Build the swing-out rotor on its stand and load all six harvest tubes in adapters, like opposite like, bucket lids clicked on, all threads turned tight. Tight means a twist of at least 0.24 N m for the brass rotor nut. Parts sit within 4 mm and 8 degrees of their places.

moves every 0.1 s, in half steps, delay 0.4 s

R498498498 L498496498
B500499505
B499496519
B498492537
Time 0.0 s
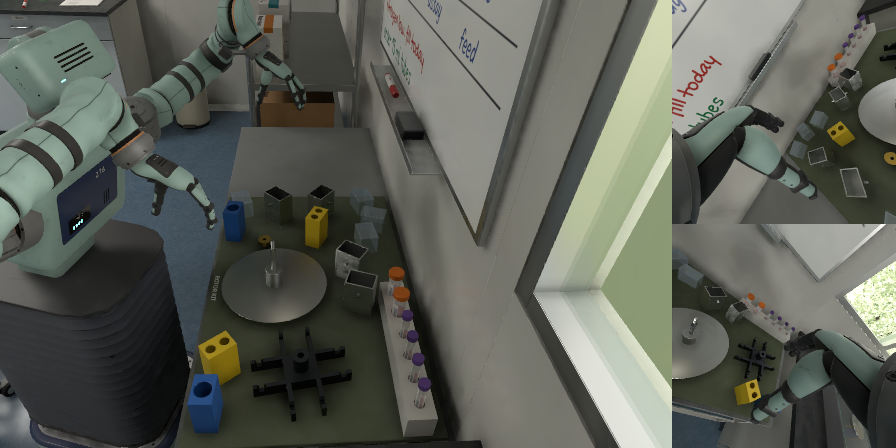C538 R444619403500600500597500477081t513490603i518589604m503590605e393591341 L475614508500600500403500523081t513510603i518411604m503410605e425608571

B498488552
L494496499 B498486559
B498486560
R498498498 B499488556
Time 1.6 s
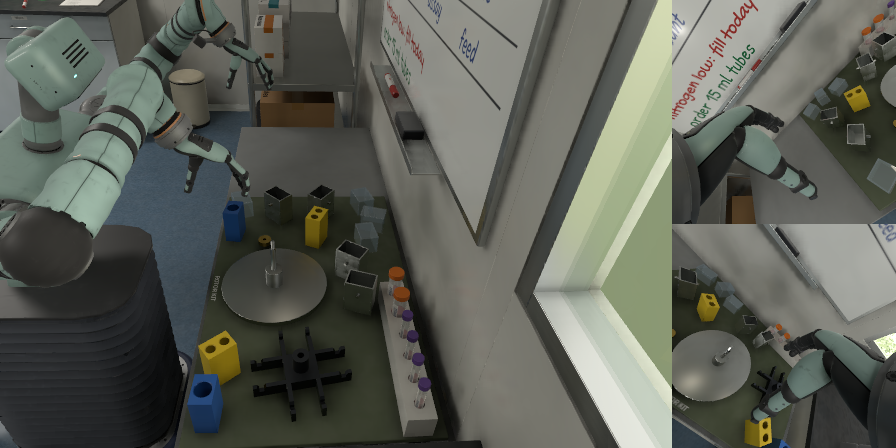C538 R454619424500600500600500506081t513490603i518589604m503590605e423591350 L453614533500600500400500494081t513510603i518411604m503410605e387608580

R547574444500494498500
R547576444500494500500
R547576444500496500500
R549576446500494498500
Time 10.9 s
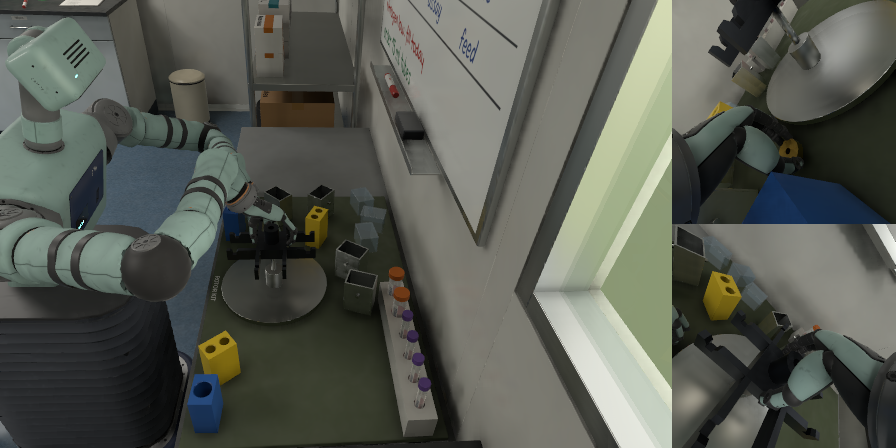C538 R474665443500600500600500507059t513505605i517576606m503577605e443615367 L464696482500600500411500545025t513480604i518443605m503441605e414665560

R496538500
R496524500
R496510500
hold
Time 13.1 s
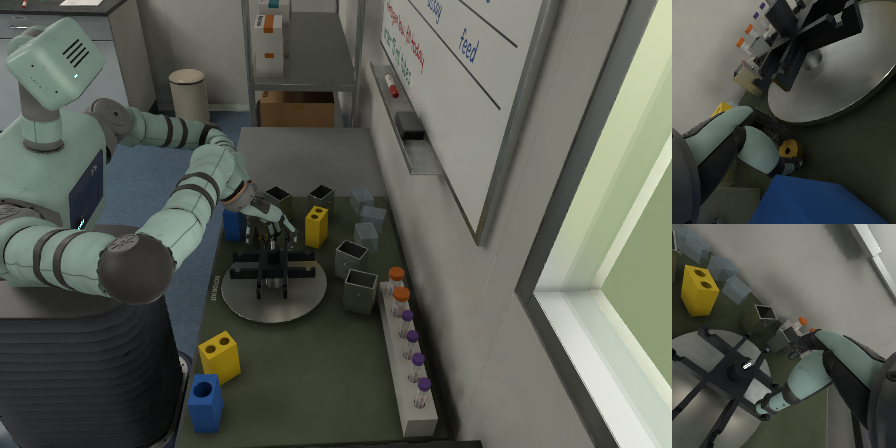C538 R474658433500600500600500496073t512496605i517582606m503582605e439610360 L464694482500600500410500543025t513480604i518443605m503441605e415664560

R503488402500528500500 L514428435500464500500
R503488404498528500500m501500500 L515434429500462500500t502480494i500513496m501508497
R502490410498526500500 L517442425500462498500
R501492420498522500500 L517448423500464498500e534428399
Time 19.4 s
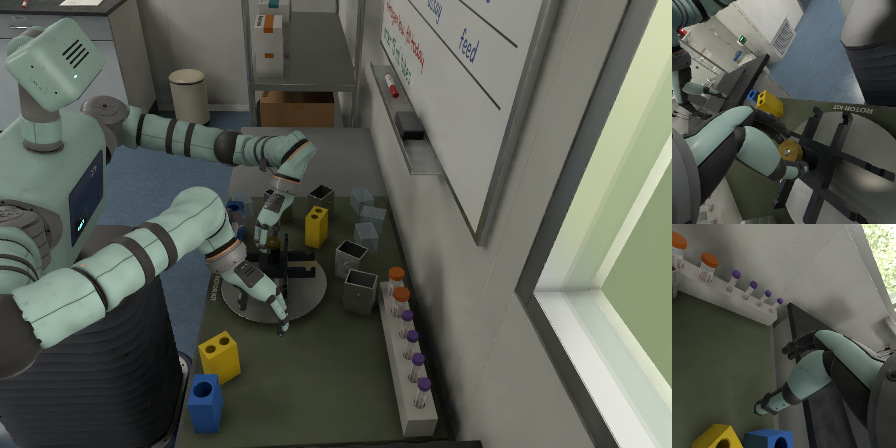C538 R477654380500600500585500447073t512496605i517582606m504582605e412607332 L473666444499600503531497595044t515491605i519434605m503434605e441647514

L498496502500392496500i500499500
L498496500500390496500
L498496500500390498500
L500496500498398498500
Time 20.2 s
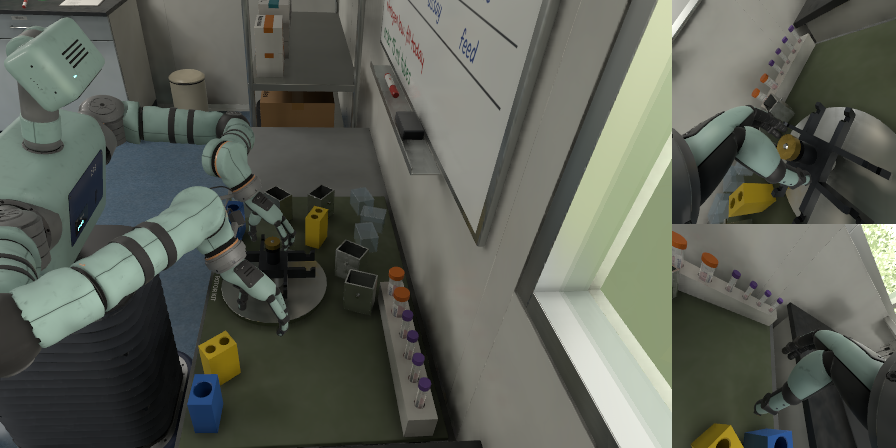C538 R477654380500600500585500447073t512496605i517582606m504582605e412608332 L473666444499600502403498524062t513498604i518423605m503423605e442639522

L520496518498496500500e499516506
L525496528498494500500
L534498521500494498500
L538498506500492498500
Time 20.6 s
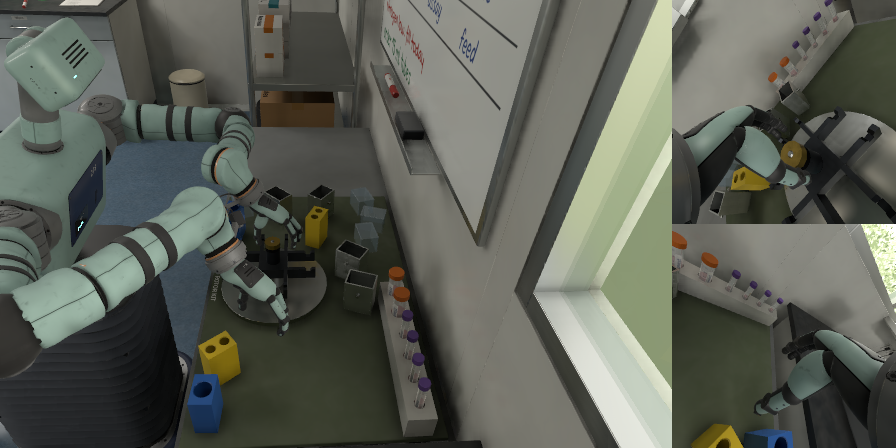C538 R477654380500600500585500447073t512496605i517582606m504582605e412608332 L478666444500600501400500505062t513498604i518423605m503423605e443634518

L531498487500492500500t502494501
L521498470500492500500t505494501
L500498462500492500500t509494501
L477498462500492500500t513497501
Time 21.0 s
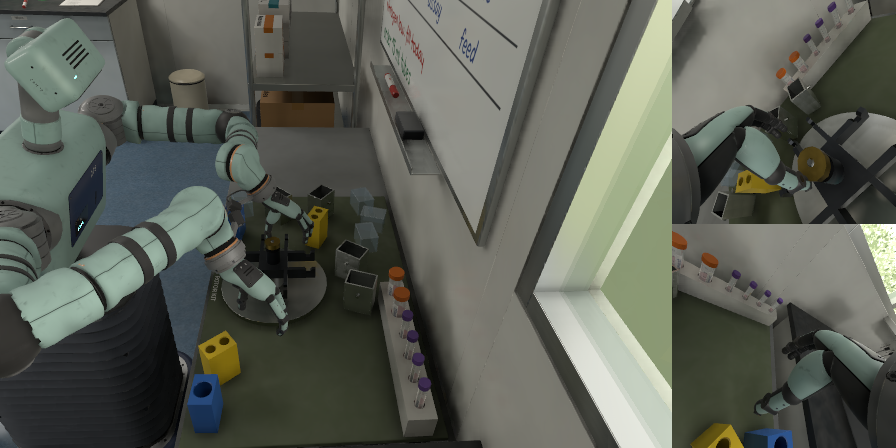C538 R477653380500600500585500447073t512496605i517582606m504582605e412608332 L484666448500600500400500501067t509503604i518423605m503423605e443636520

L460498476500492498500t513504501
L452498498500492498500t509510500
L460498520498492500500t503512500
L474498538498492500500t499511499
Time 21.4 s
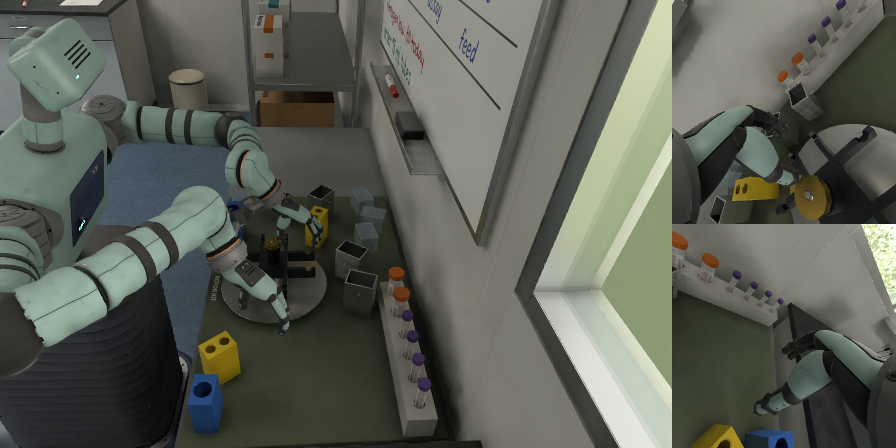C538 R478654381500600500585500447073t512496605i517582606m504582605e412608332 L488666443499600500400499495053t507489604i518423605m503423605e443635513

L496498542500492500500t497507499
L517498538500492500500t495503500
L530498523500492500500t494498500
L537496508502492500500t494494501
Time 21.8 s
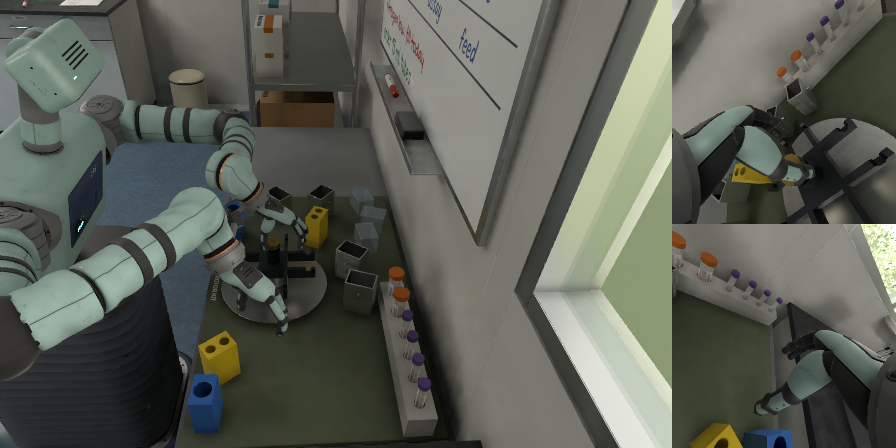C538 R477654380500600500585500447073t512496605i517582606m504582605e412608332 L480666443500600500401500490061t520497605i518423605m503423605e443633513

L533498487500492500500t499491501
L521498470500492500500t504491501
L500498462500492500500t509492501
L480496460500492500500t514496502
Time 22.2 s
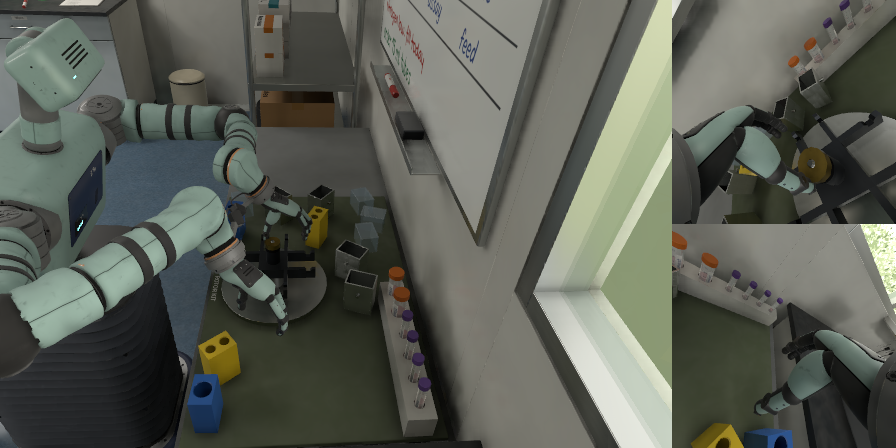C538 R477653380500600500585500447073t512496605i517582606m504582605e412608332 L483666449500600500401500484070t510506603i518423605m503423605e443633518

L462498472500492498500t515504501
L452500494500490498500t513513501
L456500518498490500500t506518500
L469498535498492500500t499516499
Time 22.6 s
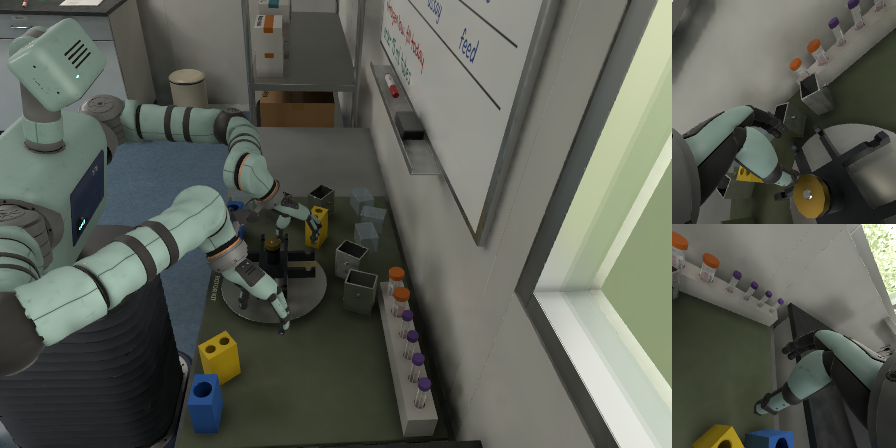C538 R478654381500600500585500447073t512496605i517582606m504582605e412608332 L487666445499600500402500479052t504488603i518423605m503423605e443632512

L483498533500494500500t496511499
L492498519500494500500t494505500
Lt494498501
Lt495495501
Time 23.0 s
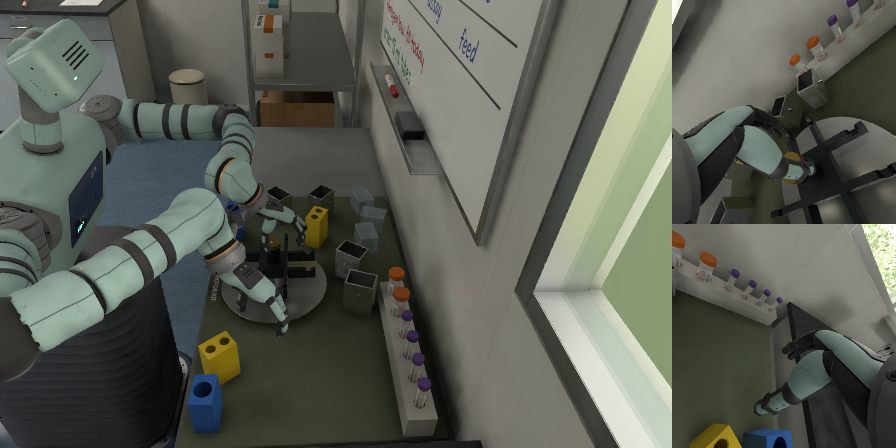C538 R477654380500600501585500447073t512496605i517582606m504582605e412608332 L479666444500600500404500472061t522497604i518423605m503423605e443629511

Lt497495500
hold
hold
L498496502
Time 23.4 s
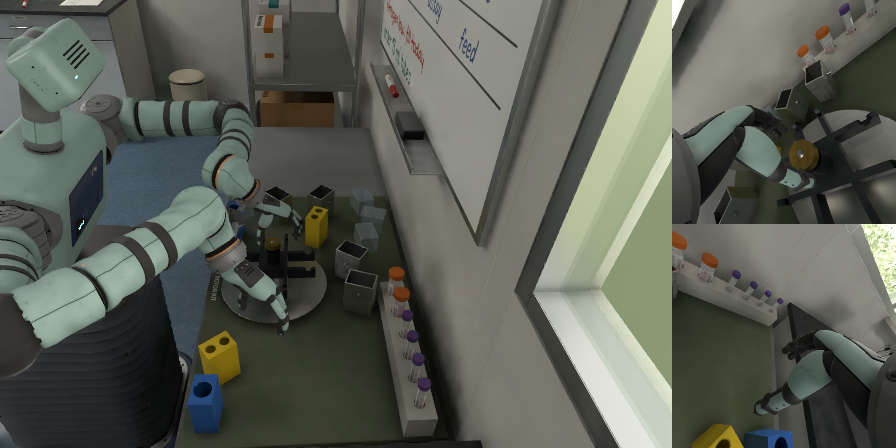C538 R477654380500600500585500447073t512496605i517582606m504582605e412608332 L478667448500600500405500469066t515502604i518423605m503423605e443627515

R498496502 L500496504
L513496513
L526496523
L535496515
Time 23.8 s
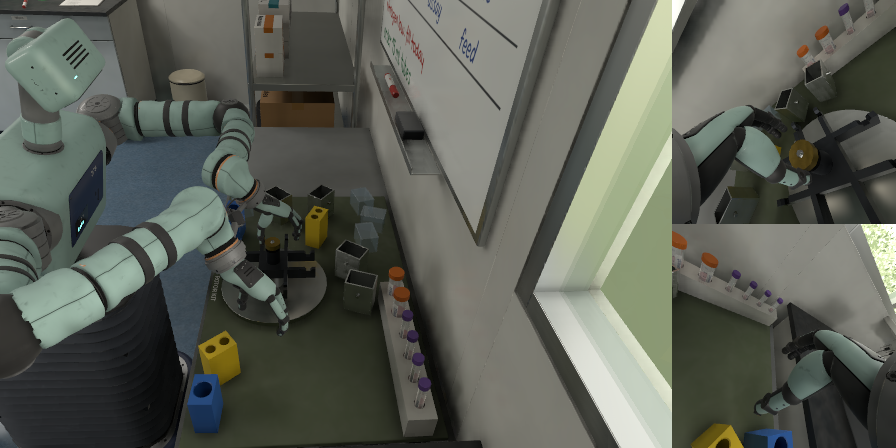C538 R477654380500600500585500447073t512496605i517582606m504582605e412608332 L478666448500600500405500469062t513498604i518423605m503423605e443627515

L538498500500498500500t502495501
L530498479t505495501
L513498463t508495501
L492498459t513498501
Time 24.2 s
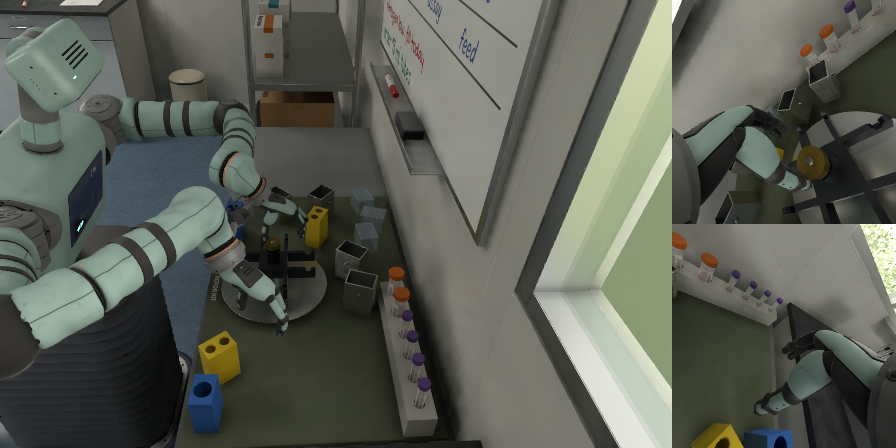C538 R477653380500600500585500447073t512496605i517582606m504582605e412608332 L482666450500600500405500469066t510502604i518423605m503423605e443628516

L471498463t513504501
L458500480t510511501
L453498504t504514500
L465496527t499512499
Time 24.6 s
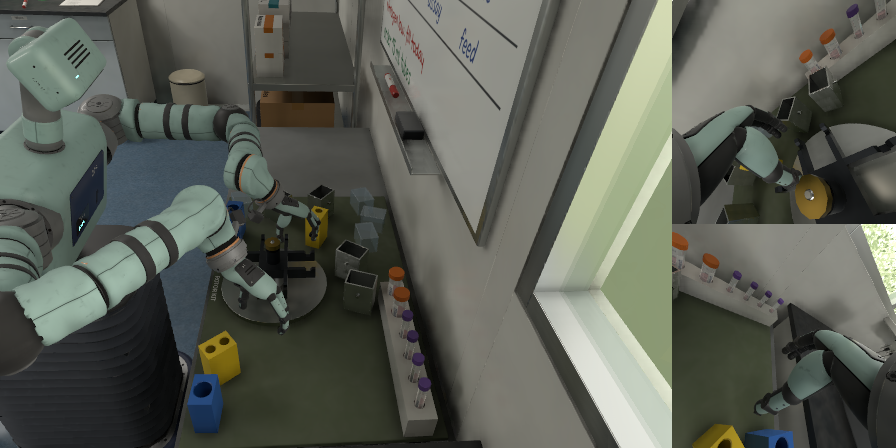C538 R477654381500600500585500447073t512496605i517582606m504582605e412608332 L487666447500600500405500469054t506490604i518423605m503423605e443629511

L484496539t496504499
L504498539t494500500
L521498530t494497500
L533498513t496495500
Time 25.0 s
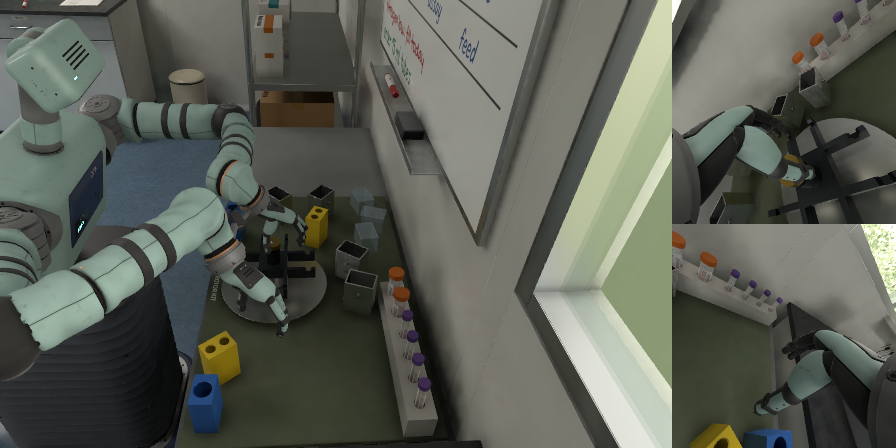C538 R477654380500600501585500447073t512496605i517582606m504582605e412608332 L480666443500600500405500468062t519498605i518423605m503423605e443627509

L538498498t499493501
L530498479t503493501
L515498465t507494501e500514458
L494498459t512496501
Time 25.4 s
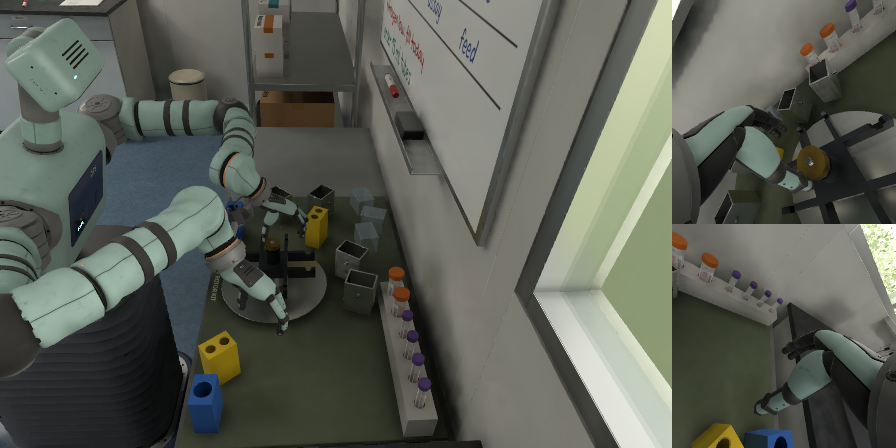C538 R477653380500600500585500447073t512496605i517582606m504582605e412608332 L482667450500600500405500469068t511504604i518423605m503423605e443627516

L473498463t514502501
L458500480t513510501
L452500500t507516501
L464498525t500516500
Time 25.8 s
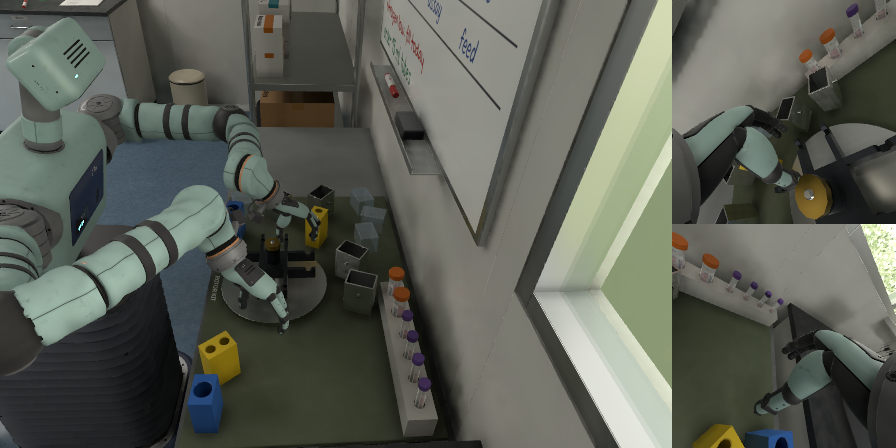C538 R478653381500600500585500447073t512496605i517582606m504582605e412608332 L487667447500600500405500469054t504490604i518423605m503423605e443630511

L482496541t497510499
L504498539t494503499
L519498532t494499500
L518498520t494495500
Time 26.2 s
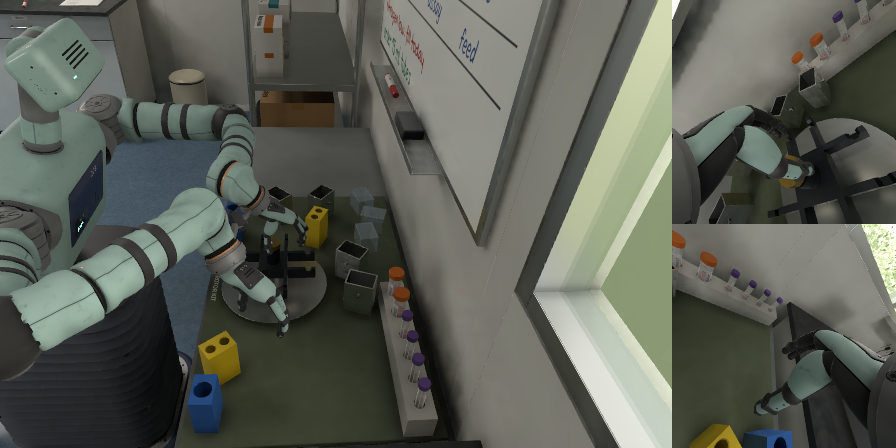C538 R477654380500600501585500447073t512496605i517582606m504582605e412607332 L480667443500600500405500468060t520496605i518423605m503423605e443628509

L511498511t497494500
L505498507t499494500
L500496502t501496501
Lt501499501
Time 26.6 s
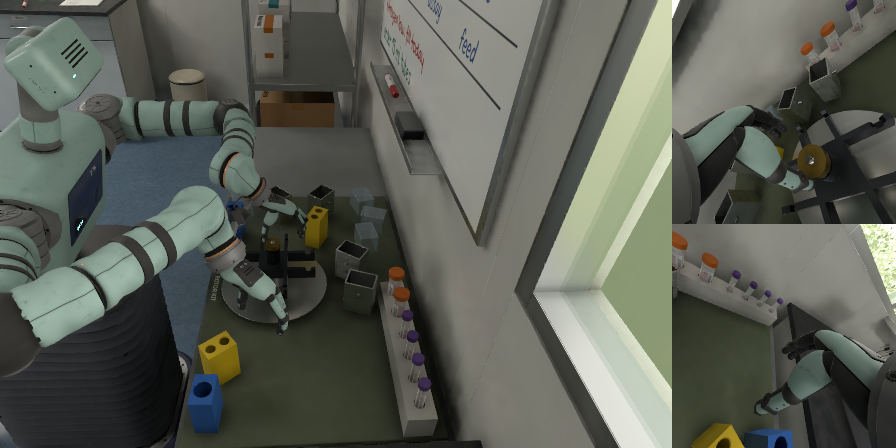C538 R477654380500600500585500447073t512496605i517582606m504582605e412607332 L481667451500600500405500468068t513504604i518423605m503423605e443628516

hold
L498496502t502500500
hold
L500496500t502500500
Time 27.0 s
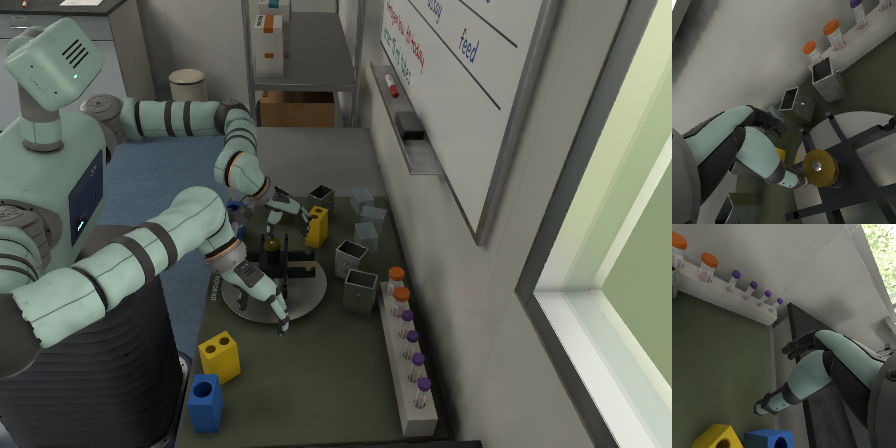C538 R477654380500600500585500447073t512496605i517582606m504582605e412607332 L482667452500600500405500468062t511498604i518423605m503423605e443629517

L515496493t502500500
L528496483
L521496470t505499500
L506498458t509500501
L486498458t513503501
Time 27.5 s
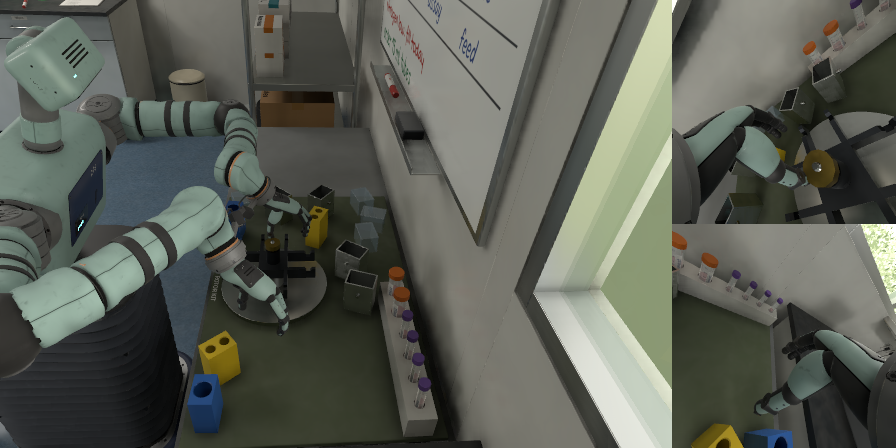C538 R477654380500600500585500447073t512496605i517582606m504582605e412607332 L483667451500600500405500468062t511498604i518423605m503423605e443628517

L467498467t513509500e500504476
L455498488t508514499
L455498512t502513499
L471496531t496504500
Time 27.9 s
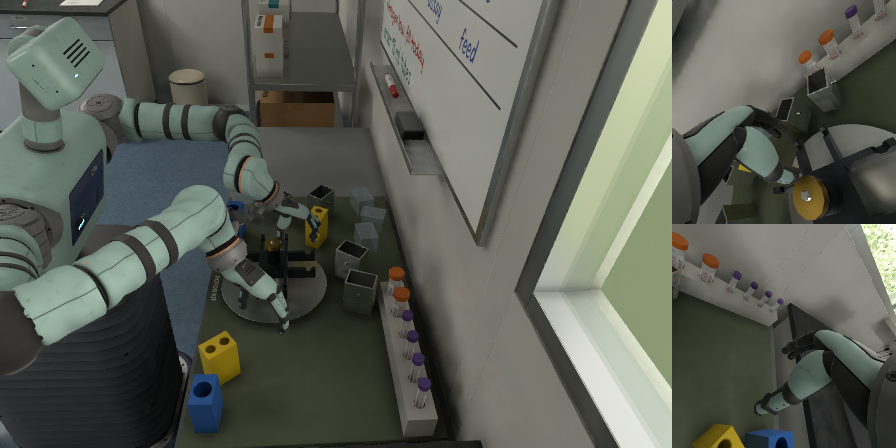C538 R478654381500600500585500447073t512496605i517582606m504582605e412607332 L487667445500600500405500468051t511487605i518423605m503423605e443629509

L484498539t494499500
L483498537
L474496526t497497500
L475490488
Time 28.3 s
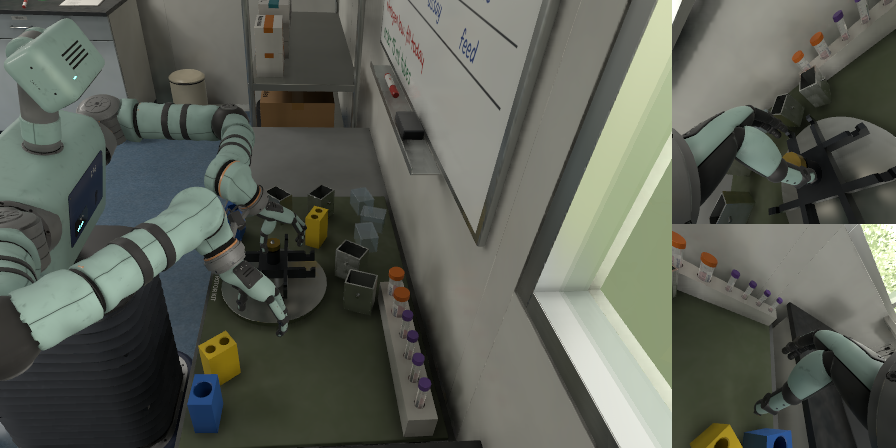C538 R477653380500600500585500447073t512496605i517582606m504582605e412608332 L479667445501600500405500468065t518501604i518423605m503423605e443628512

L484488454
L492488461
hold
hold
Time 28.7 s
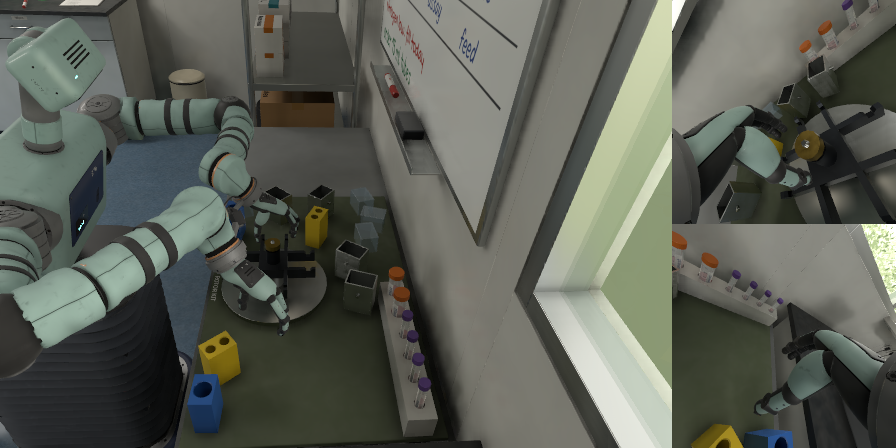C538 R477654380500600500585500447073t512496605i517582606m504582605e412608332 L475667450500600500405500468063t513499604i518423605m503423605e443626517

hold
hold
hold
L498496500
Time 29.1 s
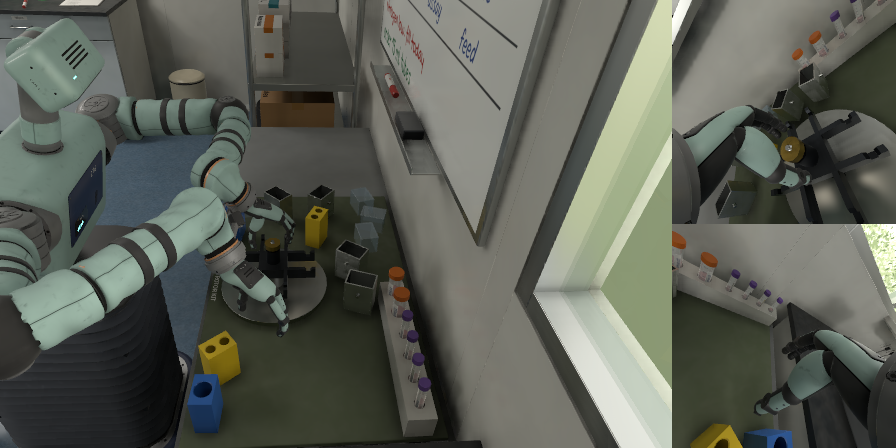C538 R477654380500600500585500447073t512496605i517582606m504582605e412608332 L474665443500600500405500468062t513498604i518423605m503423605e443624510

hold
L498498502t500494500i500505500m500505500
L500502500
L500502498t500494500i500505500m500505500
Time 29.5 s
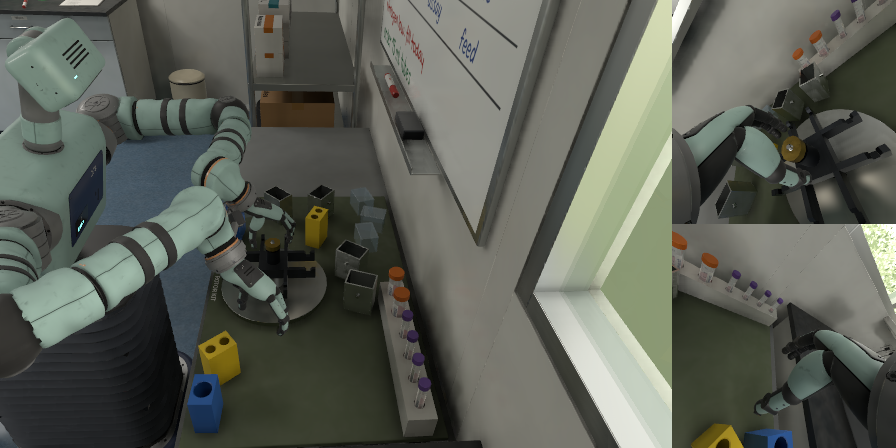C538 R477654380500600500585500447073t512496605i517582606m504582605e412608332 L474665444500600500405500468062t513498604i518423605m503423605e443624511

Lt500495500i500505500m500505500
Lt500495500i500505500m500505500
Lt500495500i500505500m500505500e500514500
Lt500496500i500505500m500505500
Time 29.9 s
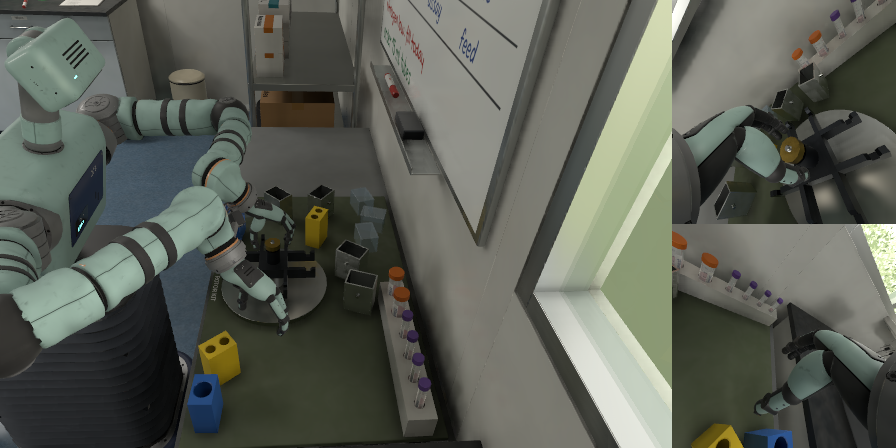C538 R477654380500600500585500447073t512496605i517582606m504582605e412608332 L474666443500600500405500468053t513493604i518428605m503428605e443624510

Lt500496500i500505500m500505500
Lt500496500i500505500m500505500
Lt500496500i500505500m500505500
Lt500496500i500505500m500505500
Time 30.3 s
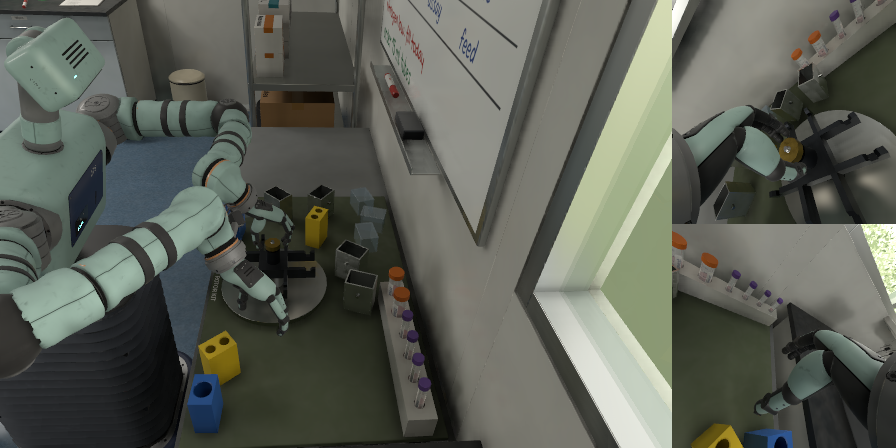C538 R477654380500600500585500447073t512496605i517582606m504582605e412608332 L474666443500600500405500468042t513488604i518433605m504433605e443625510

Lt499496500i500505500m500505500
Lt499496500i500501500m500500499
L496498502t500498499i500503499m500502499
Lt501491498i500507498m500504498
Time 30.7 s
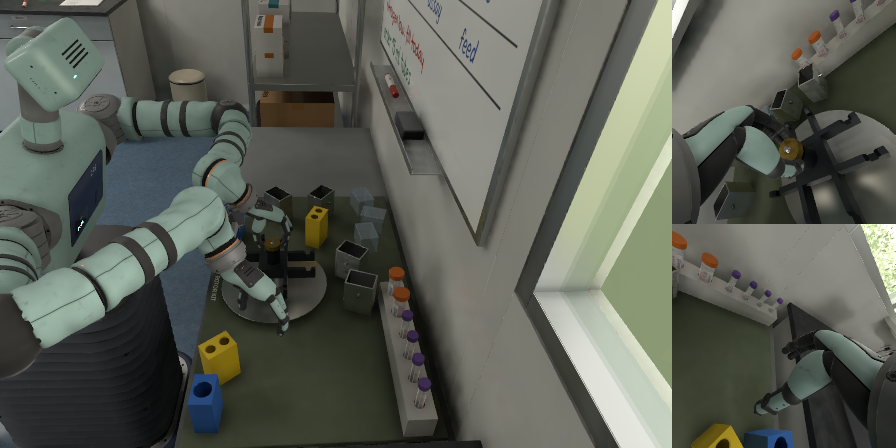C538 R477654380500600500585500447073t512496605i517582606m504582605e412607332 L475666443500600500405500468030t513483604i518440605m504440606e443626510

L496496502t501485496i500512497m500507498
Lt501488498i500510498
Lt500487497i499511497
L496498502500522500500t501485496i499512497m500507498
L496498502500562500500t501484495
L496498504498588500500t501484496
L496498504498596500500
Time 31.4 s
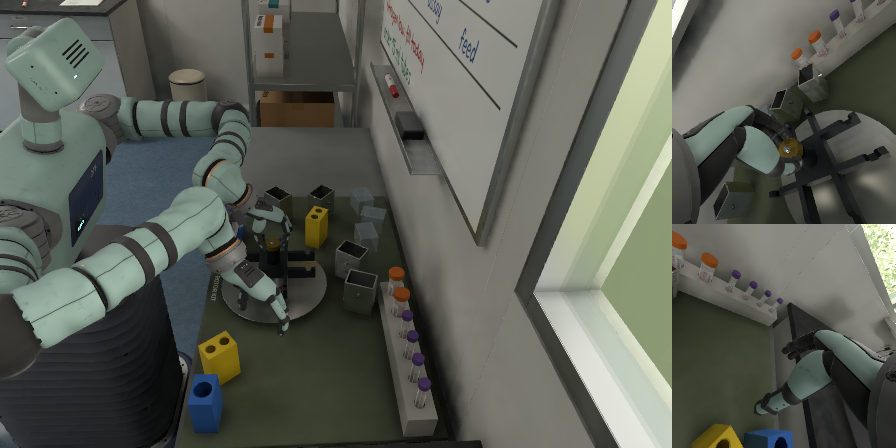C538 R477654380500600500585500447073t512496605i517582606m504582605e412607332 L475666443500600500405500468026t514480604i518442605m503441605e443625510

L496498504500596498500
L496498504500596498500
L498498502500598500500
L498498504498598500500e489540509
